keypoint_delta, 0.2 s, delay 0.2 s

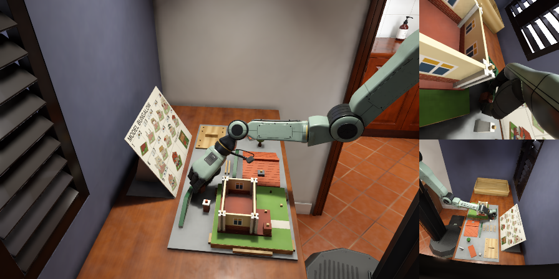R -41 773 811, -28 94 20, -69 -5 -72, 17, tips 19 32 148, 20 83 150, 8 52 89, -13 48 80. Base. Camera 809, -1 57 82, 100 1 0

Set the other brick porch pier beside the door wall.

R500500500495499494506500506t500505500i500495500m500500500r500500500 B500500500
